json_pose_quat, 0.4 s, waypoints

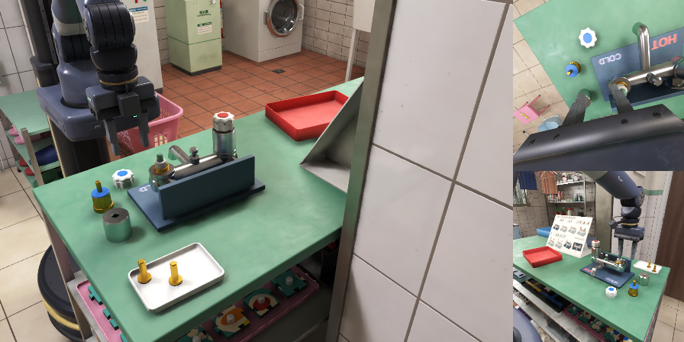R 559 -91 150, 0 0 -100, 6 100 0, 47. Base. Camera 1280 -358 552, -66 53 -54, 63 78 1
{"arm": {"position": [0.559, -0.091, 0.150], "rotation": [0.000, 0.030, 1.000, 0.002], "gripper": 0.047}, "base": [0.000, 0.000, 0.000]}

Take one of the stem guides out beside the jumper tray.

{"arm": {"position": [0.587, -0.047, 0.155], "rotation": [0.000, 0.029, 1.000, 0.005]}, "base": [0.000, 0.000, -0.001]}
